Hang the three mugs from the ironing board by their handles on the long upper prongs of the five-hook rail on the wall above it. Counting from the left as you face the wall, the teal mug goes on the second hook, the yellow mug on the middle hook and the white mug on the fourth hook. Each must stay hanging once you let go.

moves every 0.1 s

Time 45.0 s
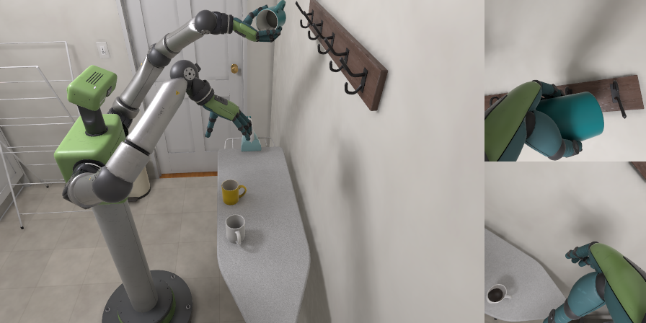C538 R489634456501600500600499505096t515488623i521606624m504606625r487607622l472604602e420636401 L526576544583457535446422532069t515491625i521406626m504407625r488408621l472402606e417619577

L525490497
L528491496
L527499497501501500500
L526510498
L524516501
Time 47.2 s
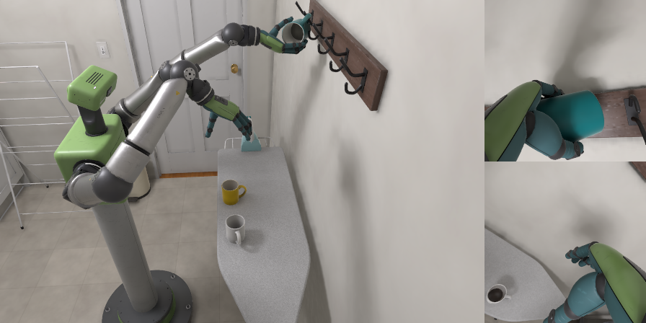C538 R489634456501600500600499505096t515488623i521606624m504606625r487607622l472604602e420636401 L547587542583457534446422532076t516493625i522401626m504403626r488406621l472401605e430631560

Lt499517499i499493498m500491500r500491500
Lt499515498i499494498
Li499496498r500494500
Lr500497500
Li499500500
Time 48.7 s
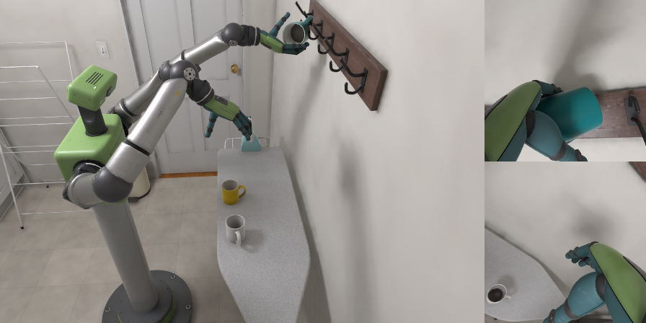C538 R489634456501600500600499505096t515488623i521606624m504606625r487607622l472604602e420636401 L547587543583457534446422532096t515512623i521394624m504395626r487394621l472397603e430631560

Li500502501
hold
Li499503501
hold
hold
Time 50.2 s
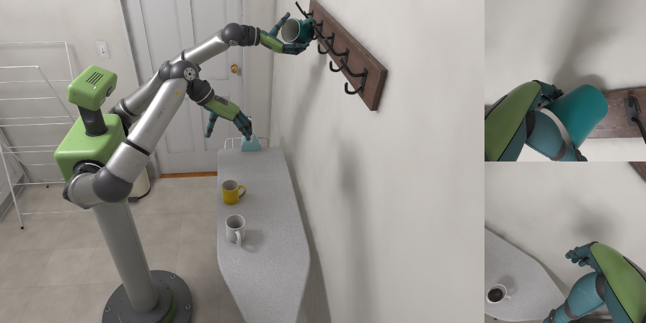C538 R489634456501600500600499505096t515488623i521606624m504606625r487607622l472604602e420636401 L547587542583457534446422532096t515512623i521401626m504395626r487394621l472397603e430631560

hold
hold
Li500506501
Lt500499501
hold
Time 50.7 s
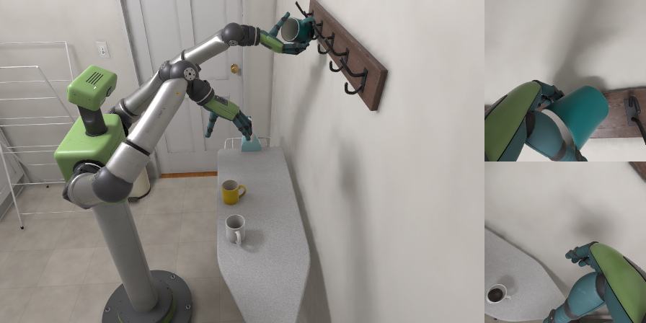C538 R489634456501600500600499505096t515488623i521606624m504606625r487607622l472604602e420636401 L547587543583457534446422532096t515513623i520403626m504395626r487394621l472397603e430631560

Lt500498501
Lt500497501
R500501501 L499500500t500498500m500499499r500499500l500498499
R497509507498497498500 L492503497e493491514
R495519514496494496500 L483508493t500499500m500499500
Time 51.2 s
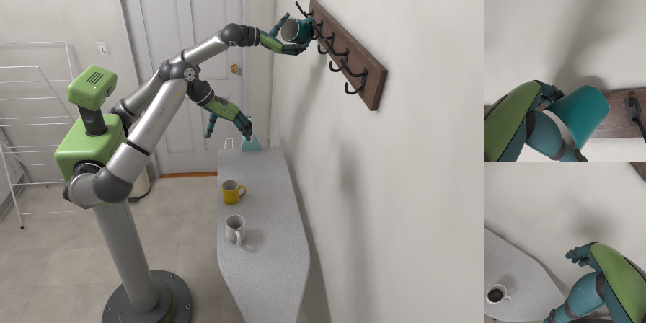C538 R489636457502600499600499506096t515488623i521606624m504606625r487607622l472604602e420637400 L546587542583457534446422532096t515511623i520404626m504394625r487393621l472396603e429629563

R491528522494491495500 L474513491
R489535528493489494500 L469517490
R488540531492488493500 L467518503t500501500i501501500
R486541533492488493500e504507498 L469517519i501490498
R485541535492488493500e505504501 L475513532i501487497e478496543
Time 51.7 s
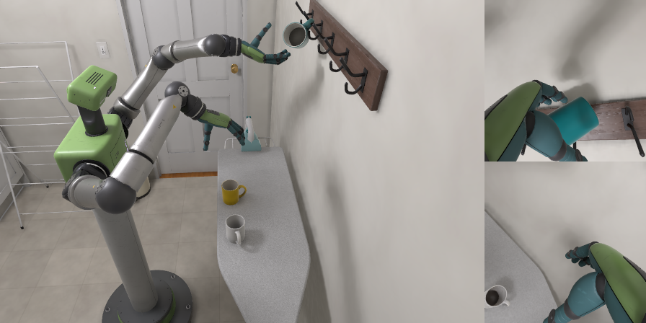C538 R484655471515598487596489527096t515488623i521606624m504606625r487607622l472604602e422642397 L530596542583456534446422532096t515512623i521405627m504394625r487393621l472396602e419623584

R484541535492488493500e508504505 L481509537i500489498
R484541534492488493500e511504509 L486506533
R484541534492488493500e513503513 L489506529
R484542534493488493500e515503517 L491504524
R483541534493488493500 L492503518
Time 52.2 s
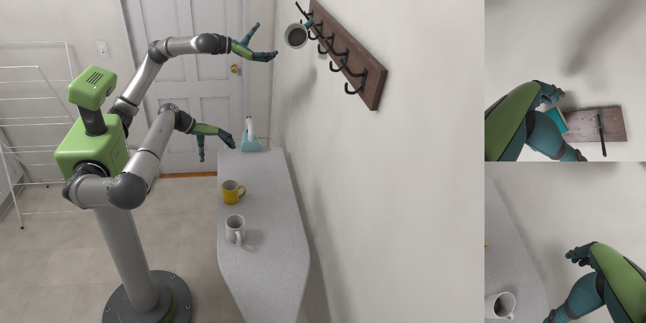C538 R476677490533592477585482550096t515488623i521606624m504606625r487607622l472604602e428644403 L522599560583456534446422532096t515512623i521395624m504394625r487393621l472396602e410624602

R484541534492488494500 L496502509
R484542534492488493500 L499501503
R485542533492488493500e520503534
R486542533492488493500e520504538
R487543532491487492500e521508541
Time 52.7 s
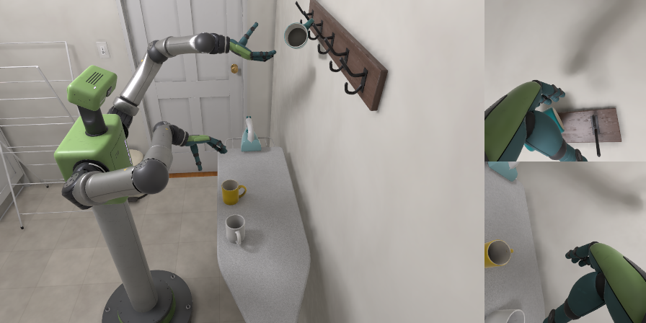C538 R468700509551582473568481571096t515488623i521606624m504606625r487607622l472604602e439646421 L520600562583457534446422532096t515512623i521395624m504394625r487393621l472396602e409625604

R488544531491487492500e520513542
R489544530491486492500e518515543
R491543528491486492500e515517541
R494543525491486492500e513519538
R498541521491486492500
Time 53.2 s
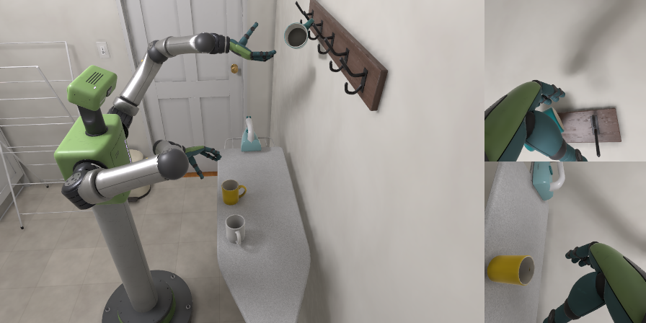C538 R463723525569568475545486588096t515488623i521606624m504606625r487607622l472604602e449654444 L521600562583457534446422532096t515512623i521395624m504394625r487393621l472396602e409625604

R501538516491486492500e511529520
R504535512491486492500e512539507
R507531508492487493500e510538498
R509525504493489494500e506531493
R509519501495491495500e504523491
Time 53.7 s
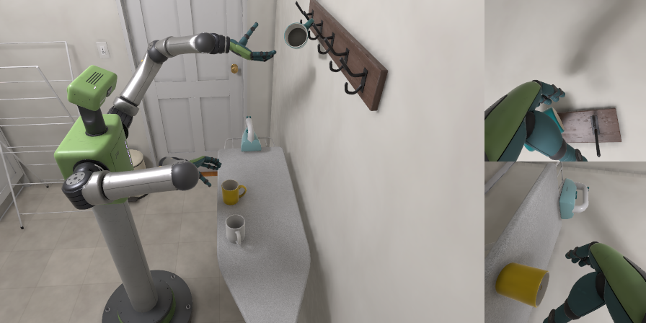C538 R466741531583554484521497598096t515488623i521606624m504606625r487607622l472604602e454672448 L521600562583457534446422532096t515512623i521395624m504394625r487393621l472396602e409625604

R508513499496494496500e502515492
R504507499498497498500
hold
R501500500
hold
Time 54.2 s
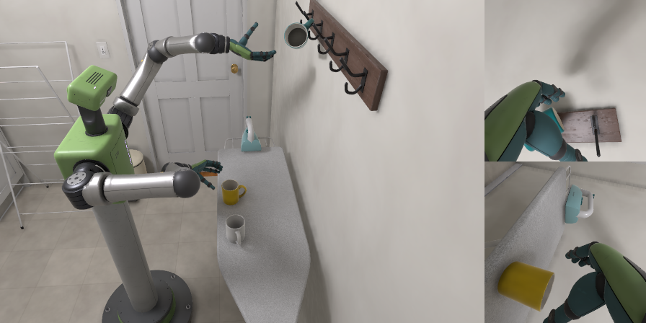C538 R469744531585550487515500599096t515488623i521606624m504606625r487607622l472604602e454676446 L521600562583457534446422532096t515512623i521395624m504394625r487393621l472396602e409625604

hold
hold
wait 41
R507508499e501514494
R515517499e501528488
R521525498500501500500e500538484
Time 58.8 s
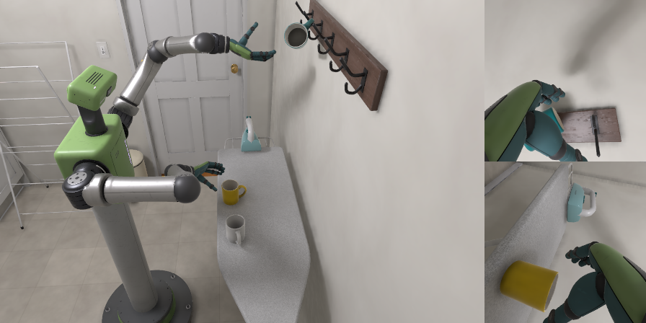C538 R471747531585550486516500599096t515488623i521606624m504606625r487607622l472604602e455682443 L520600562583457534446422532096t515512623i521395624m504394625r487393621l472396602e409625604

R524528497t500502501i500498501m500497500r500498500l500498501e499536486
R522528496t500505502i500497501m500498500e498525491
R519525496500500500500t500501501i500498501m500498500l500499500e499516496
R515520498t500504501i500497501r500496500l500498501e499511498
R511513498t500514503i500493502m500496501r500496500e499507499
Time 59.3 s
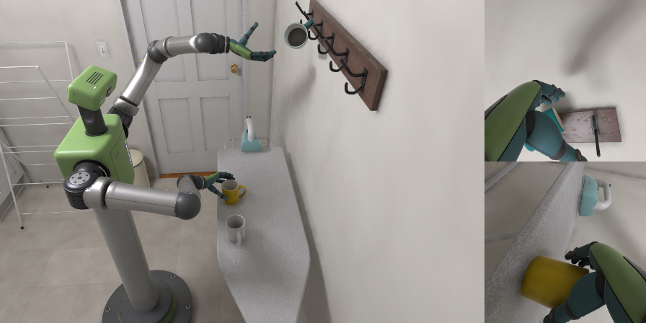C538 R483761529585550485517500599096t515492624i521602625m504604625r488604622l472602603e454694439 L521600562583457534446422532096t515512623i521395624m504394625r487393621l472396602e409625604

R505507499t500502500i500499500m500498500r500499500l500501500
R501502500t500503501m500499500r500499500l500499501
Rt500510501i500497501m500497500
R500500500t501523501i500490502m500494500r500496500l500496502
Rt500493499i500499500m500499500r500498500l500499501
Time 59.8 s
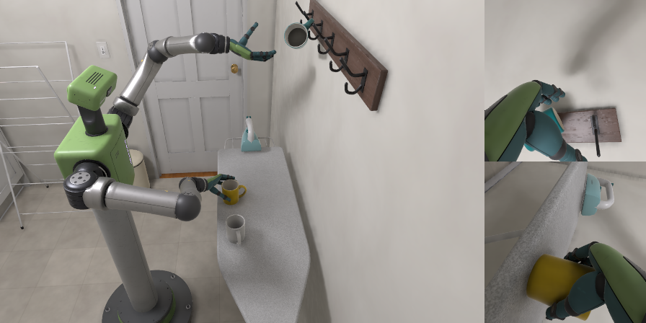C538 R485763529585550485517500599077t515505627i521596627m504599626r488600622l472600605e454695439 L521600562583457534446422532096t515512623i521395624m504394625r487393621l472396602e409625604

Ri500499499m500496500r500493500l500496502
Ri500506499m500491500r500489500l501492504
Rm500489500r500488500l501489504
Rm500489500r500489500l500501499
Rt500511502i500495501m500500499r500502500l500501500
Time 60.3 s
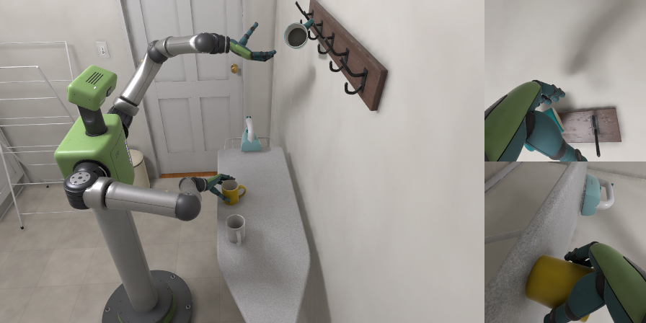C538 R485763529585550486517500599087t515493624i521601626m504589626r488588622l472591608e454695439 L521600562583457534446422532096t515512623i521395624m504394625r487393621l472396602e409625604

Rt501529502i499487502m500498499r500505500
Rt502545498i499479502m500493499r500505500l500498501
Rt502542495i499482500m500489499r500498500l500499500
R500499500r500494500l500499501
R500494500m500488499
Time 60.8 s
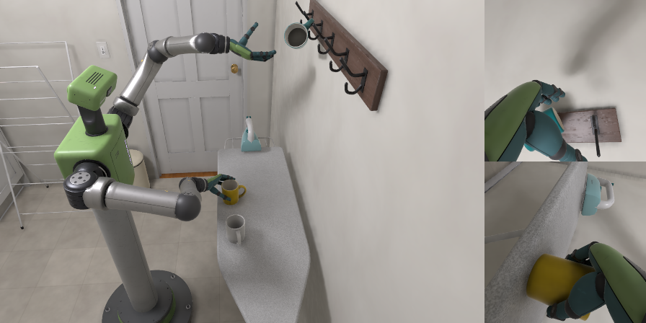C538 R485763529585550485517500599071t515505626i520591628m504590625r488590622l472594607e454695439 L521600562583457534446422532096t515512623i521395624m504394625r487393621l472396602e409625604

R500488501i500483500m500486498r500497500l501498501
R500481501t499537495r500498500
R500476500
R500476500e501482497
R500480500t497537495l502497501e500484499
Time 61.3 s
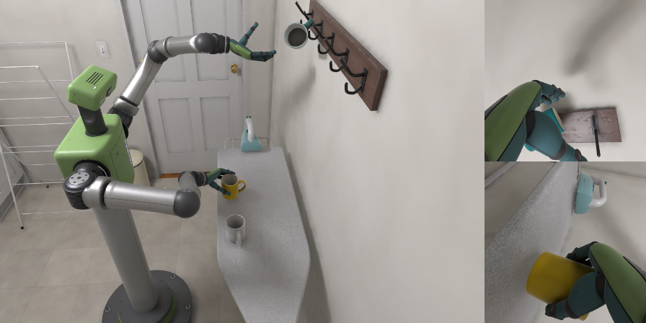C538 R485755529585550485517500599070t518505626i521591627m504590625r487589622l471593608e454689437 L521600562583457534446422532096t515512623i521395624m504394625r487393621l472396602e409625604

R500488500e500490499
hold
R500499500t496537495l503497501
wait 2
Rt495537495
hold
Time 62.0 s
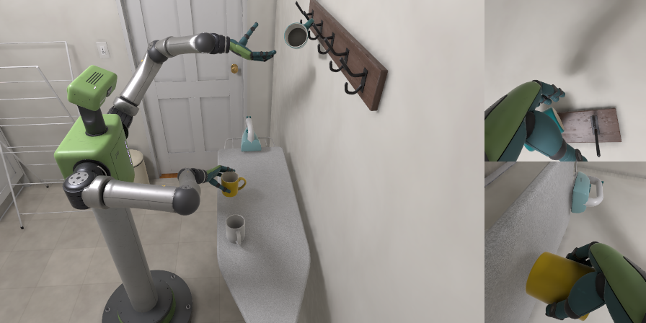C538 R485751529585550485517500599070t517505626i521591627m504590625r488589622l471593608e454686437 L521600562583457534446422532096t515512623i521395624m504394625r487393621l472396602e409625604

hold
Rt494537495m501486499
hold
hold
hold
R499498500
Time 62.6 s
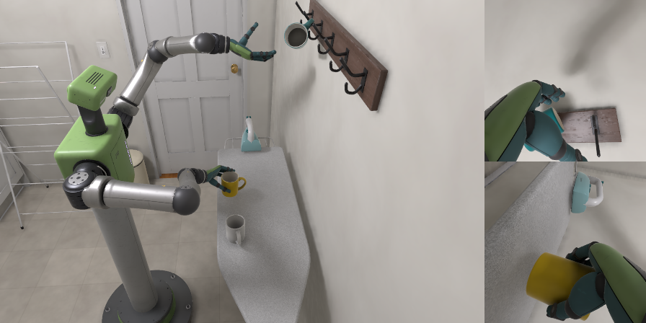C538 R485751529585550485517500599070t515505626i521591627m505590625r488590622l472593608e454686437 L521600562583457534446422532096t515512623i521395624m504394625r487393621l472396602e409625604

R500488500501500499500r500497500l504497501
R501475499502500499500
R501463497505499498500e497481485
R502456496509497496500e495480479
R503451495510497495500e493480475
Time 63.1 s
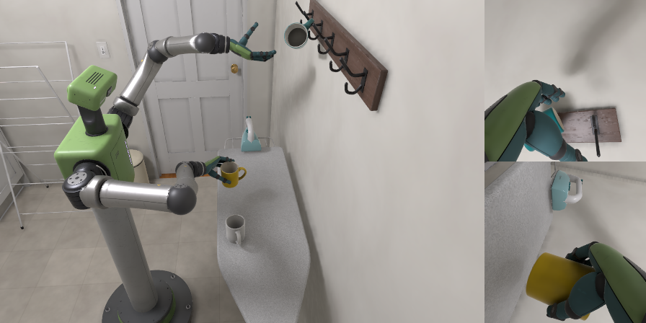C538 R485733528588547493514490599070t515505626i521591627m505590625r488590622l472594608e453679431 L521600562583457534446422532096t515512623i521395624m504394625r487393621l472396602e409625604

R505448494510497495500e491481473
R506446493510497495500e489481472
R506447491510497495500e488482473
R507448491510497495500e487483474
R508449491509497496500
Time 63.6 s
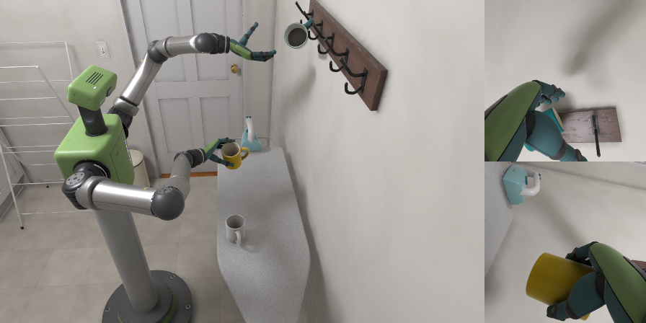C538 R488707524591540505507472596070t515505626i521591627m505590625r488590622l472594608e446669416 L521600562583457534446422532096t515512623i521395624m504394625r487393621l472396602e409625604

R509448490509497496500
R509448490509497496500e486488478
R510449489509498496500e486488481
R510448489509498495500e486490482
R510449489509497495500e487492484
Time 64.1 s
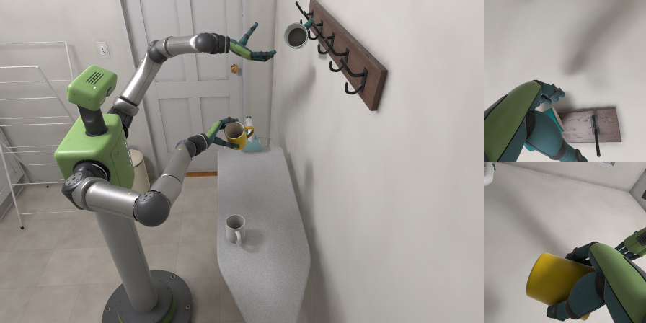C538 R494676519594530517499455589070t515505626i521590627m505589625r488590622l472594608e439663405 L521600562583457534446422532096t515512623i521395624m504394625r487393621l472396602e409625604

R511449489509497495500m499486498r501497500l502498501e488493486
R512449489509498496500e490495488
R512449489509497496500e492496491
R512449489509497496500e493496493
R512449488509498495500e495497495
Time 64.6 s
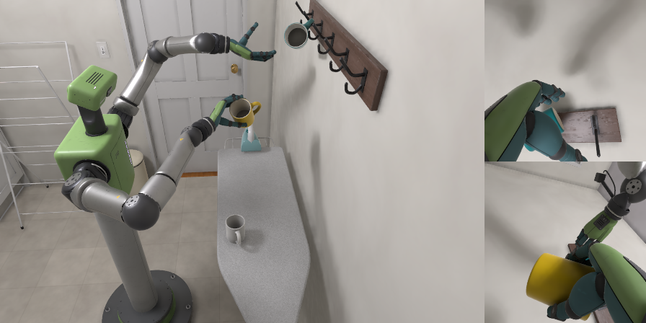C538 R500647513595519526490441580070t514504626i521590627m504589625r488590622l472594607e433659399 L521600562583457534446422532096t515512623i521395624m504394625r487393621l472396602e409625604

R512450490509497495500e497498498
R513451490510497496500t498538496i500485501m499487499r500497500l503497501e500499500
R514449489510497496500e502500502
R514449490509497495500e504501505
R514451491509497495500e507501508
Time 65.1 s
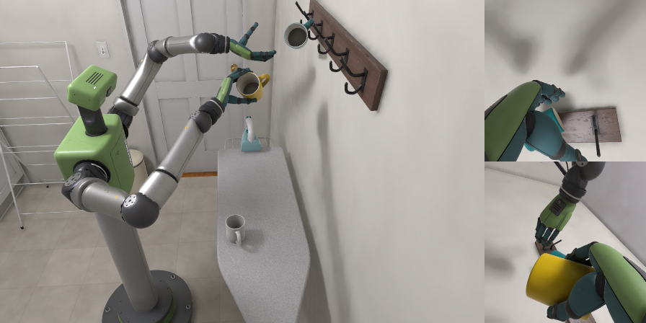C538 R507620507594506534480430568070t514504626i522590628m504589625r488589622l472594608e433658399 L521600562583457534446422532096t515512623i521395624m504394625r487393621l472396602e409625604

R514451491510497495500t499539495r500499500e509503511
R515450491511498495500e512504515
R515450493511497495500e514504519
R516451494511497494500e516506523
R515454495511497494500i499485500r500497500
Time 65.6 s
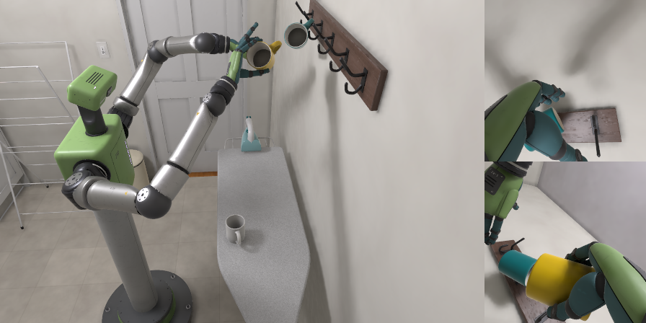C538 R516592503592490539470420552070t514504626i522590628m504589625r488590622l472594608e440659409 L521600562583457534446422532096t515512623i521395624m504394625r487393621l472396602e409625604

R514460496510497495500
R512465498508498495500
R510472499507498496500t500539495r500499500
R507479500506498497500
R504489500
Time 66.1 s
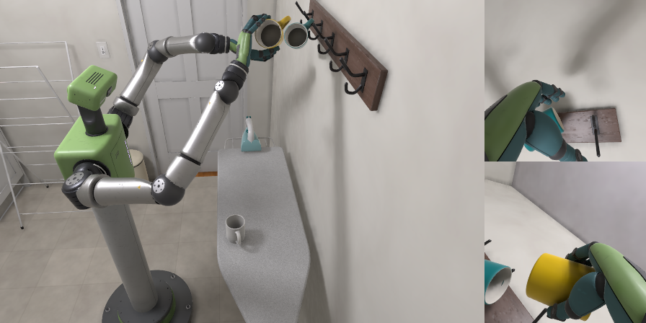C538 R522576502589480541463416539070t514504626i521590627m504589625r488590622l472594608e447661423 L521600562583457534446422532096t515512623i521395624m504394625r487393621l472396602e409625604

hold
hold
R499499500501500500500
hold
hold
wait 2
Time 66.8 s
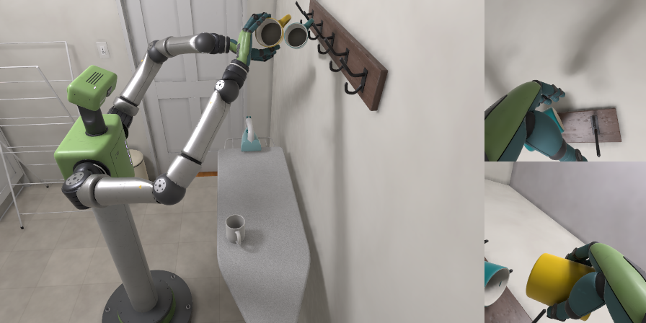C538 R521576502589479541463416539070t515504626i521590627m504589625r488590622l472594608e447662424 L521600562583457534446422532096t515512623i521395624m504394625r487393621l472396602e409625604

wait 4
Rt501538496m500487499r499498500l502498501
hold
hold
Rr500499500l502498501
hold
hold
hold
R501499500t499538495l502500500
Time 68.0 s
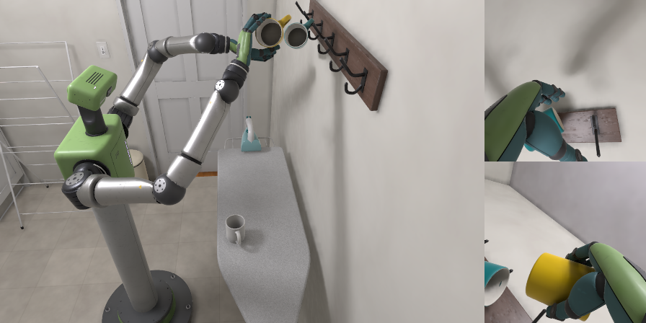C538 R521576502589479541463416539070t516504626i521590627m504589625r487589622l472593608e447662424 L521600562583457534446422532096t515512623i521395624m504394625r487393621l472396602e409625604

R508495501
R516491503
R525488505
R530490506
R530499505
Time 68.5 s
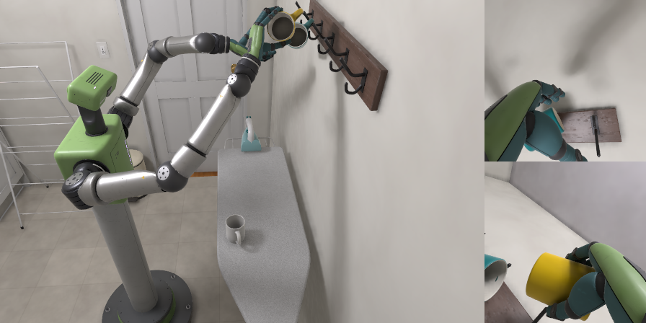C538 R530572503589479541463416539070t516504626i521590627m504589625r487590621l472594607e449657435 L521600562583457534446422532096t515512623i521395624m504394625r487393621l472396602e409625604

R528509504
R524516502
R519519502
R516518501
R514518501
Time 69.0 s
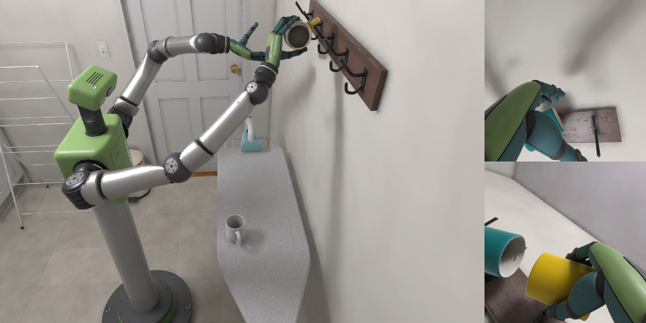C538 R543579505589479541463416539070t516504626i521590627m504589625r487590621l472594607e451660446 L521600562583457534446422532096t515512623i521395624m504394625r487393621l472396602e409625604

R511516500
R507513500
R503510500
R501507500t498538495l502498501
R501504499
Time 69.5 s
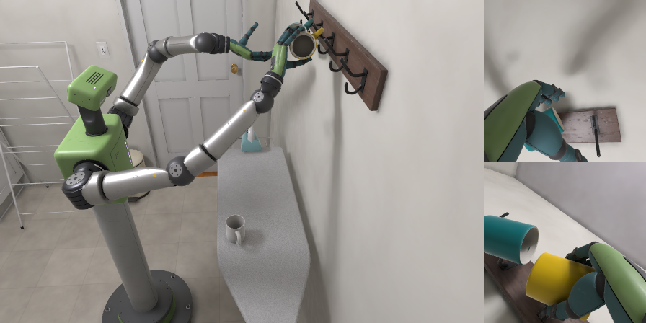C538 R548587505589479540463416539070t515504626i521590627m504589625r487590621l472594608e452665447 L521600562583457534446422532096t515512623i521395624m504394625r487393621l472396602e409625604

R500501500
hold
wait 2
R499499500
hold
hold
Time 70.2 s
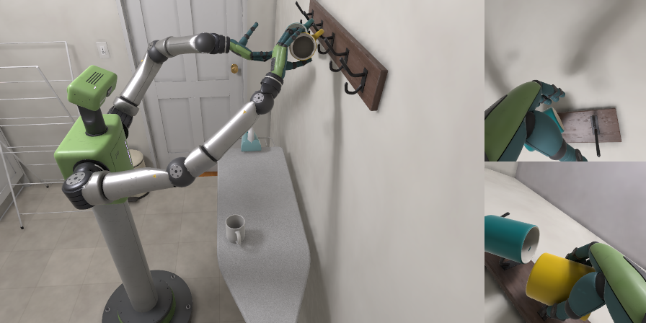C538 R548588505589479541463416539070t515505626i521590627m504589625r487590621l472594608e452665447 L521600562583457534446422532096t515512623i521395624m504394625r487393621l472396602e409625604

Rr501498500l502499500
hold
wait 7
Rt499519500i499492501m500493500r500499500l500499501
Rt501500500i500499500m500499500r500499500l500500501
Rt500499500i500501500m500501500r500501500l500501500
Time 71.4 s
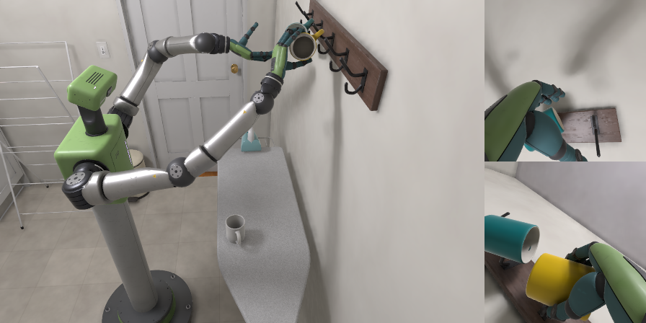C538 R548588505589479541463416539071t514504626i521591627m504589626r488590621l472594607e452665447 L521600562583457534446422532096t515512623i521395624m504394625r487393621l472396602e409625604

Rt500499500i500502500m500502500r500502500l501502499
Ri500503500m500503500r500503500
Rt499500501i500503500m500503500r500503500l500504498
Rt500493499i500508499m500512500r500510500l500508496
Rt500491498i500509498m500513500r500515500
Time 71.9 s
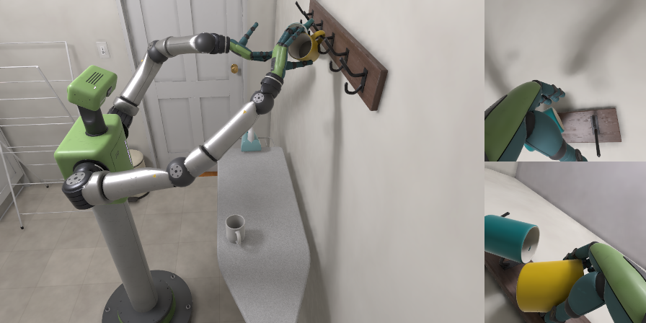C538 R548588505589479541463416539083t514496625i521595627m504593626r488594621l473595607e452665447 L521600562583457534446422532096t515512623i521395624m504394625r487393621l472396602e409625604

Rt501491497i500508497r500511500
Rt500495498i500506498r500504500l499505497
Rt500499500i500504499
hold
hold
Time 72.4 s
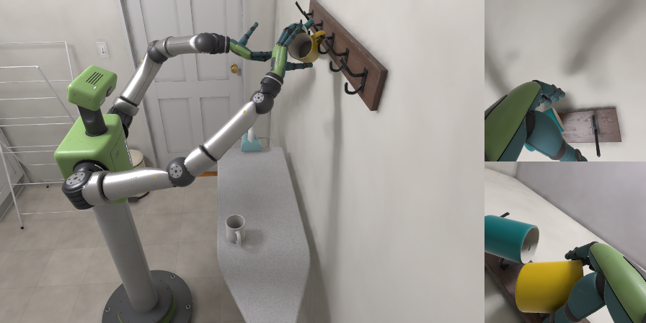C538 R548587505589479541463416539096t515488623i521604625m504605626r488606622l473601604e452665447 L521600562583457534446422532096t515512623i521395624m504394625r487393621l472396602e409625604

hold
hold
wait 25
R490503495t500499500i500501500m500501500r500501500l499504498
R478506490
R467510483
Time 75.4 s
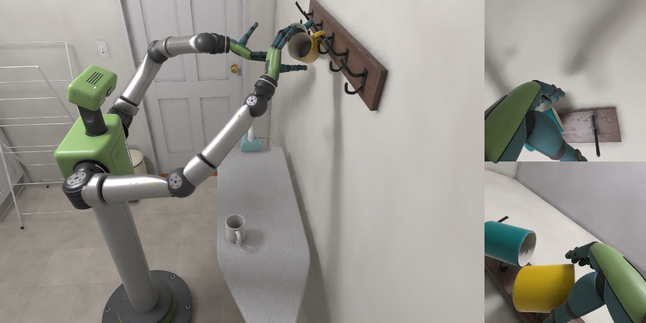C538 R541589502589479540463416539096t515487623i521605625m504606626r488607622l472604603e453670439 L521600562583457534446422532096t515512623i521395624m504394625r487393621l472396602e409625604

R459514483500499500500
R456523485
R458530489500499502500
R462536491500499504500
R465540493500498506500
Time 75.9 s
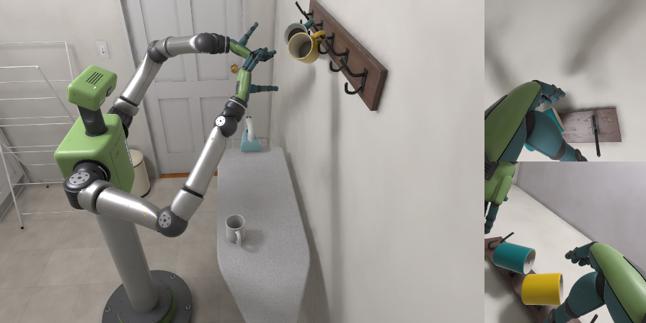C538 R519605495590483541466414538096t515488623i521605625m504606626r488607622l472604602e447686414 L521600562583457534446422532096t515512623i521395624m504394625r487393621l472396602e409625604

R469544495500498510500
R473545497499498513500
R475546498498498514500
R478548499498499514500e479505471
R480549499497500515500e480503474
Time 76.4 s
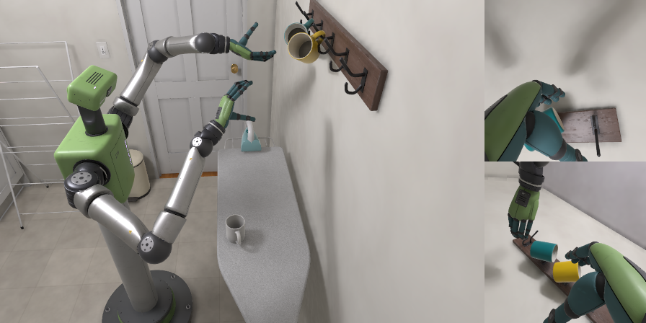C538 R505631494590505543487409539096t515488623i521605625m504606626r488607622l472604602e437694397 L521600562583457534446422532096t515512623i521395624m504394625r487393621l472396602e409625604

R482550500496501516500e482501478
R483549500496501515500e484500482
R485550501495502516500
R486550501494503516500
R487550501493505516500
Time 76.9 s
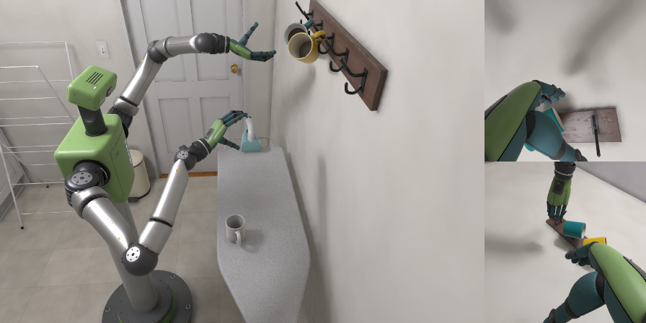C538 R496660494586535537516413547096t515488623i521605625m504606626r488607622l472604602e429695388 L521600562583457534446422532096t515512623i521395624m504394625r487393621l472396602e409625604

R489551502493506516500
R490549502492506516500e500498499
R491549502491507515500e503497503
R492547502490508514500e507499507
R493545502490509514500e511501511
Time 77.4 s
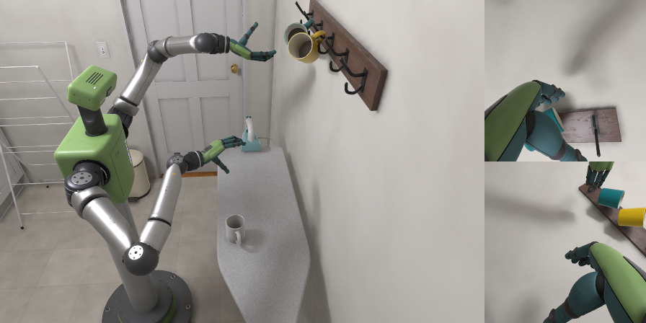C538 R491688494576563518545430555096t515488623i521604625m504606626r488607622l472604602e429695388 L521600562583457534446422532096t515512623i521395624m504394625r487393621l472396602e409625604

R494544502490510514500e514502515
R495542501489510513500e515503518
R496541501488510512500e517503520
R497538501488511511500e517503523
R498536501488511510500e518503525
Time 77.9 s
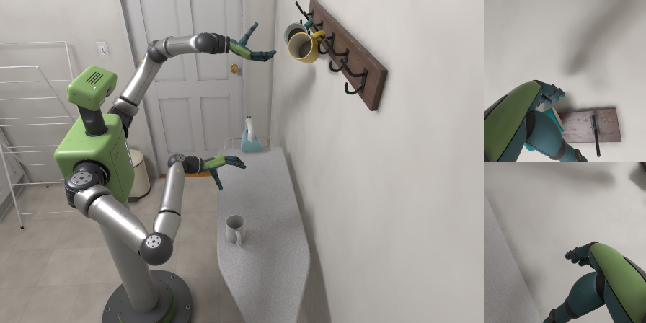C538 R488711493560579490570454555096t515488623i521604625m504606626r488607622l472604602e437697398 L521600562583457534446422532096t515512623i521395624m504394625r487393621l472396602e409625604

R499534500488512509500
R499532499488512508500
R500531499487512508500
R501529499486511507500
R501527499486511506500e513502529
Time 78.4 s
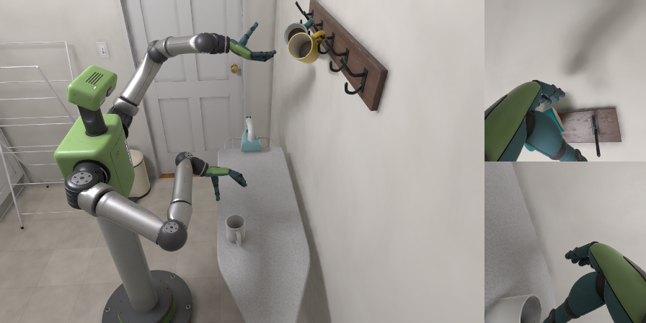C538 R487728492542581459586478546096t515488623i521604625m504606626r488607622l472604602e445700413 L521600562583457534446422532096t515512623i521395624m504394625r487393621l472396602e409625604

R501525497486512506500
R502523496486512505500
R503521497486511504500
R503517497487509503500
R502513497489508503500
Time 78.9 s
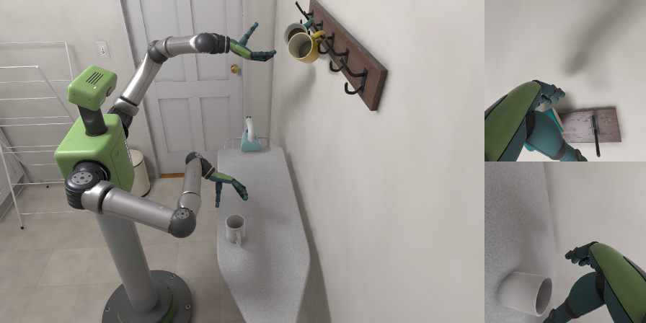C538 R488739489524570433595496530096t515488623i521605625m504606626r488607622l472604602e450703427 L521600562583457534446422532096t515512623i521395624m504394625r487393621l472396602e409625604

R501510497491506502500e505494515
R501508497493504501500e505488512
R501504498496503500500e503491506
hold
hold
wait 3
